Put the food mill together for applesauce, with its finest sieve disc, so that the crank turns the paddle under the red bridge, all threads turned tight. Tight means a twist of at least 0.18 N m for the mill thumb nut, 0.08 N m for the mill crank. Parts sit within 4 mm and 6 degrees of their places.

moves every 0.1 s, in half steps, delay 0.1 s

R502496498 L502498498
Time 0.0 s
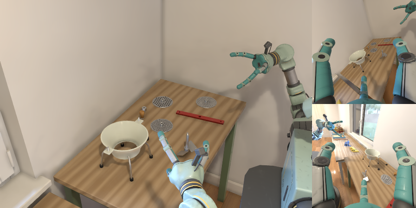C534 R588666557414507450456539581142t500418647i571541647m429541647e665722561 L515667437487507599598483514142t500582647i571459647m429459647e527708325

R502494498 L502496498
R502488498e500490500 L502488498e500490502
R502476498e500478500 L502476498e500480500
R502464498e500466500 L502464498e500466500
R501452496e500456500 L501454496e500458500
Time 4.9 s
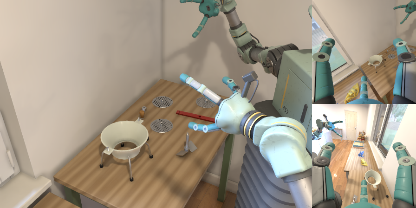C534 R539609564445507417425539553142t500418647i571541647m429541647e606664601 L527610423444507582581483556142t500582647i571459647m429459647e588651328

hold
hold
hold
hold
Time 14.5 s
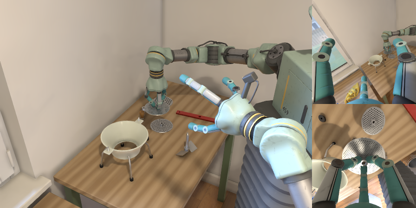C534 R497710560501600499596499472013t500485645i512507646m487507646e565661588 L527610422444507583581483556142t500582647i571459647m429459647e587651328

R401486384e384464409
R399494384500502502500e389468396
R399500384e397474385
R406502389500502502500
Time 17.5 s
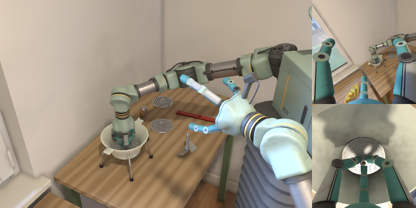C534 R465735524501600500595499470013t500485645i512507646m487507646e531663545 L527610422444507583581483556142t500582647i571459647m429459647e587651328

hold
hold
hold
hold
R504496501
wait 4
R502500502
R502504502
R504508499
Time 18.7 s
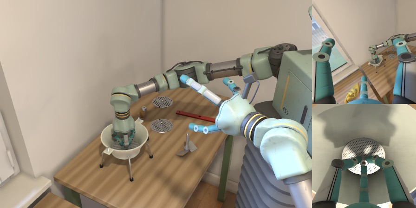C534 R465735524501600500595499470013t500485645i512507646m487507646e531663545 L527610422444507583581483556142t500582647i571459647m429459647e587651328

R504508499
R504508499
R504508501
hold
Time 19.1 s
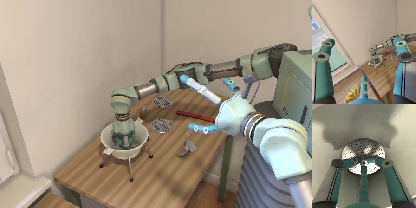C534 R465737524501600500595499470013t500485645i512507646m488508646e531664545 L527610422444507583581483556142t500582647i571459647m429459647e587651328

Ri476485482m526486482
R504496501
hold
hold
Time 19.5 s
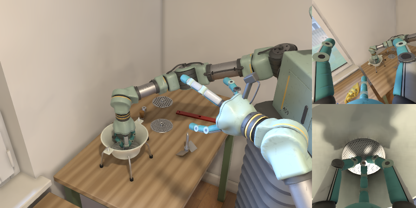C534 R465737524501600500595499470013t500485645i512507646m487507646e531665544 L527610422444507583581483556142t500582647i571459647m429459647e587651328

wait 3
Rt500513494i483489490m518491490
Rt500503499i496497498m504498498
Rt500499500i501500500m499500500
Rt500498500i502501500m498501500
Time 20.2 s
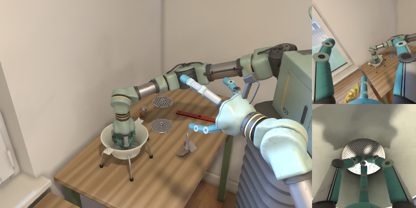C534 R465737524501600500595499470015t500484646i513507647m486508647e531664545 L527610422444507583581483556142t500582647i571459647m429459647e587651328

Rt500497499i503501499m498502499
Rt500495500i506503500m495503500
Rt500492500i508505500m493505500
hold
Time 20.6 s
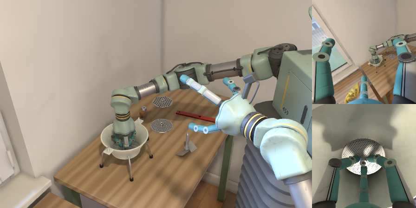C534 R465737524501600500595499470025t500479646i518510646m482510646e531664545 L527610422444507583581483556142t500582647i571459647m429459647e587651328

hold
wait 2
Rt500500501
R502484500
R502450500
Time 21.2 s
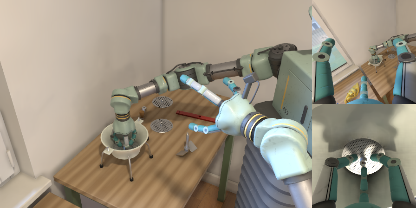C534 R465737524501600500595499470036t500474646i523513646m478513646e531664545 L527610422444507583581483556142t500582647i571459647m429459647e587651328

R504410499
R509376503500498502500
R521366505500494502500
R548380511501484506500
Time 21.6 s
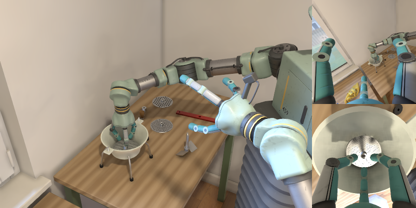C534 R465725524501600501596499470036t500474647i523513646m478513646e531658549 L527610422444507583581483556142t500582647i571459647m429459647e587651328

R575404517502476510500
R605438522504466514500
R621464525504460515500
R634486530506454515500
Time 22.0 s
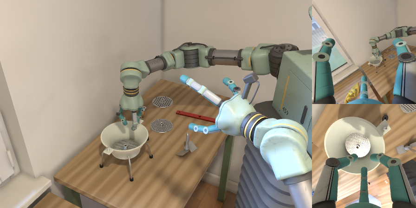C534 R475708527495600502598505482036t500474647i523513646m478513646e537650565 L527610422444507583581483556142t500582647i571459647m429459647e587651328

R642498530506450511500
R647508532505448503500
R649518531503448495500
R647528532502448488500
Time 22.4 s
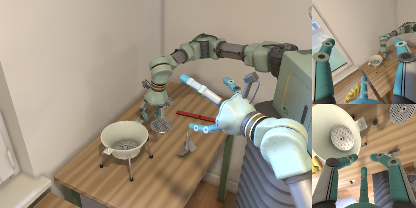C534 R498707532486599503599513511036t500474647i523513646m478513646e553649583 L527610422444507583581483556142t500582647i571459647m429459647e587651328

R644534530501450484500
R632534528501454482500
R615528524499460482500
R584518517500470486500
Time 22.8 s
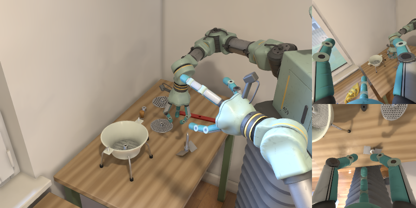C534 R523712537493600501592506539036t500474647i523513646m478513646e568647594 L527610422444507583581483556142t500582647i571459647m429459647e587651328

R548510509
R519502503
hold
hold
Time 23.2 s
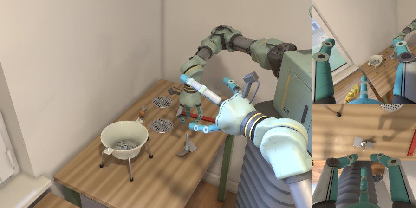C534 R533715540499600501586500551036t500474647i523513646m478513646e573645597 L527610422444507583581483556142t500582647i571459647m429459647e587651328

hold
hold
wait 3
R502500498
hold
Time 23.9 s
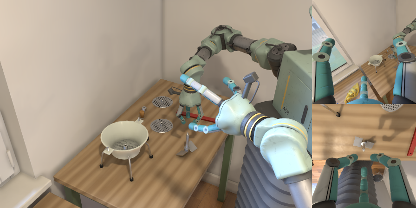C534 R533715540500600501586500551036t500474647i523513646m478513646e573645597 L527610422444507583581483556142t500582647i571459647m429459647e587651328

hold
R502498500
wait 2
R502528500
R502560500
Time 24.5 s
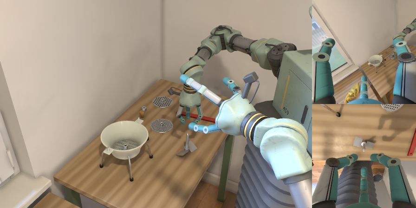C534 R533715540500600501586500551036t500474647i523513646m478513646e573646597 L527610422444507583581483556142t500582647i571459647m429459647e587651328

R502584500
R502590500
R502588500
R504582499
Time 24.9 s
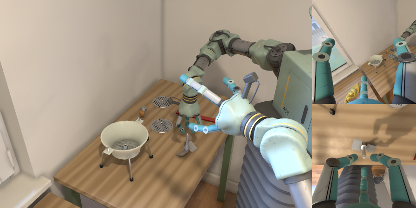C534 R533729540500600501586500551036t500474647i523513646m478513646e572651595 L527610422444507583581483556142t500582647i571459647m429459647e587651328

R504570499
R504558499
R502536500
hold
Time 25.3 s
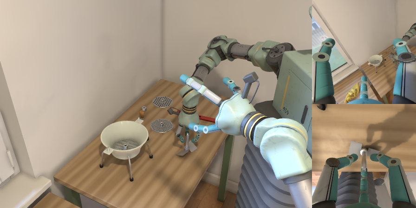C534 R533741540500600501586500551036t500474647i523513646m478513646e571657593 L527610422444507583581483556142t500582647i571459647m429459647e587651328

hold
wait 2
R500496500t500506500i496498500m504497500
R498496500
Rt500506500i496498500
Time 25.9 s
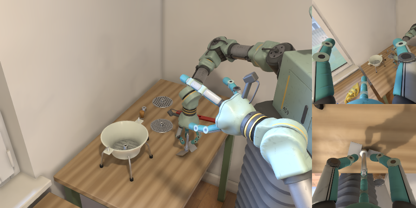C534 R533743540500600501586500551031t500477647i521512646m479512646e571658593 L527610422444507583581483556142t500582647i571459647m429459647e587651328

Rt500506500i496498500m504498500
Rt500506500i496498500m504498500
R502496500t500506500i496498500m504498500
Rt500506500i496497500m504498500
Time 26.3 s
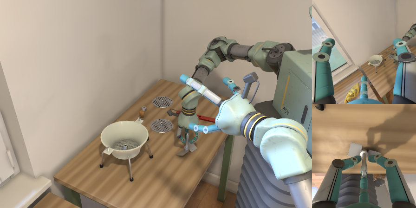C534 R533743540500600501586500551019t500485647i516510647m484509647e571658593 L527610422444507583581483556142t500582647i571459647m429459647e587651328

Rt500506500i496497500m504498500
R502498500t500506500i496497500m504497500
Rt500500499i496498500m504497500
Ri495498500m500499500
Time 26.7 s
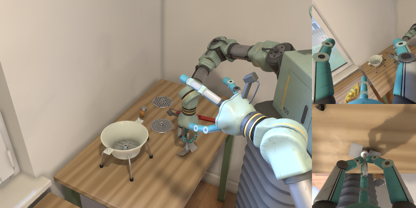C534 R532742540500600501586500551009t500491648i512507647m487507647e571658593 L527610422444507583581483556142t500582647i571459647m429459647e587651328

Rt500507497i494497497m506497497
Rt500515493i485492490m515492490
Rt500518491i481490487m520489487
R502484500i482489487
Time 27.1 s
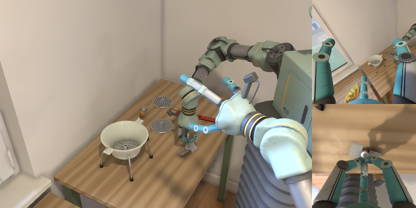C534 R533743540500600501586500551006t500493646i510506646m488507646e571658593 L527610422444507583581483556142t500582647i571459647m429459647e587651328

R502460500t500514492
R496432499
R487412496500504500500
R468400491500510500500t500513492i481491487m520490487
